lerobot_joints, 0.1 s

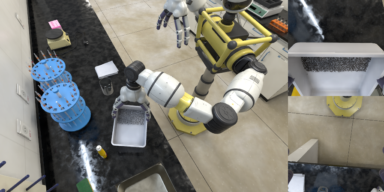R joints 142 14 -99 92 -39 94 149, 467 0 447, 0 0 -100, -30 95 0, 202, tips 29 -117 235, 29 116 235, -29 116 235, -29 -116 235. L joints 99 37 -86 83 -97 102 -151, 833 379 160, 15 18 -97, -96 27 -9, 199, tips 29 113 235, 29 -112 235, -29 -110 235, -29 109 235. Torso joints 609. Camera 878 891 1079, -14 -56 -82, -97 23 1
{"right_j1.pos": 142.4, "right_j2.pos": 14.4, "right_j3.pos": -98.5, "right_j4.pos": 92.5, "right_j5.pos": -39.4, "right_j6.pos": 94.2, "right_j7.pos": 148.5, "right_grip.pos": 100, "right_thumb_x.pos": 29.5, "right_thumb_y.pos": -116.6, "right_thumb_z.pos": 234.6, "right_index_x.pos": 29.5, "right_index_y.pos": 116.4, "right_index_z.pos": 234.7, "right_middle_x.pos": -29.5, "right_middle_y.pos": 116.4, "right_middle_z.pos": 234.7, "right_ring_x.pos": -29.5, "right_ring_y.pos": -116.4, "right_ring_z.pos": 234.7, "left_j1.pos": 99.5, "left_j2.pos": 37.0, "left_j3.pos": -86.1, "left_j4.pos": 83.3, "left_j5.pos": -96.9, "left_j6.pos": 101.9, "left_j7.pos": -150.9, "left_grip.pos": 99, "left_thumb_x.pos": 29.4, "left_thumb_y.pos": 112.8, "left_thumb_z.pos": 235.3, "left_index_x.pos": 29.5, "left_index_y.pos": -112.3, "left_index_z.pos": 234.9, "left_middle_x.pos": -29.5, "left_middle_y.pos": -109.6, "left_middle_z.pos": 234.9, "left_ring_x.pos": -29.5, "left_ring_y.pos": 109.2, "left_ring_z.pos": 235.5, "t1.pos": 608.8}

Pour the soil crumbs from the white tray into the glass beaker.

{"right_j1.pos": 142.4, "right_j2.pos": 14.5, "right_j3.pos": -98.5, "right_j4.pos": 92.6, "right_j5.pos": -39.4, "right_j6.pos": 94.1, "right_j7.pos": 148.5, "right_grip.pos": 100, "right_thumb_x.pos": 29.5, "right_thumb_y.pos": -116.6, "right_thumb_z.pos": 234.7, "right_index_x.pos": 29.5, "right_index_y.pos": 116.3, "right_index_z.pos": 234.7, "right_middle_x.pos": -29.5, "right_middle_y.pos": 116.3, "right_middle_z.pos": 234.7, "right_ring_x.pos": -29.5, "right_ring_y.pos": -116.3, "right_ring_z.pos": 234.7, "left_j1.pos": 100.1, "left_j2.pos": 35.0, "left_j3.pos": -83.0, "left_j4.pos": 81.2, "left_j5.pos": -94.1, "left_j6.pos": 101.0, "left_j7.pos": -146.0, "left_grip.pos": 91, "left_thumb_x.pos": 29.5, "left_thumb_y.pos": 92.3, "left_thumb_z.pos": 241.5, "left_index_x.pos": 29.5, "left_index_y.pos": -83.2, "left_index_z.pos": 242.7, "left_middle_x.pos": -29.5, "left_middle_y.pos": -73.8, "left_middle_z.pos": 242.1, "left_ring_x.pos": -29.5, "left_ring_y.pos": 75.8, "left_ring_z.pos": 242.1, "t1.pos": 608.8}
